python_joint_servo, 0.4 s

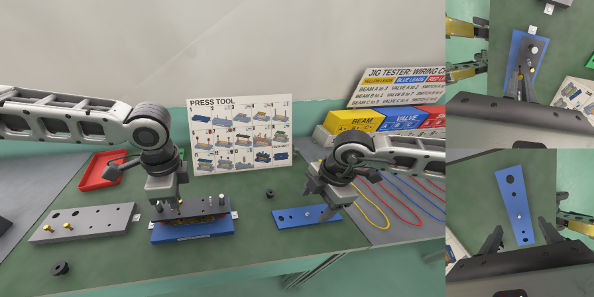R joints 93 74 -107 125 -97 78 -41, 341 -297 74, 0 0 -100, -100 -4 0, 74. L joints 107 32 -106 120 99 -77 -4, 348 84 145, 0 0 -100, 100 1 0, 10. Torso joints 342. Base. Camera 125 -9 477, 78 -8 -62, -10 -99 0
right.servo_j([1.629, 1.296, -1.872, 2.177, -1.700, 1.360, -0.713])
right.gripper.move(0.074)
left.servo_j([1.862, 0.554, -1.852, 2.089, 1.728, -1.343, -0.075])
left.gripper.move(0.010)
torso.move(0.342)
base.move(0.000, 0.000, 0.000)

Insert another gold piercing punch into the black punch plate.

left.servo_j([1.838, 0.554, -1.870, 2.090, 1.694, -1.326, -0.069])
left.gripper.move(0.000)
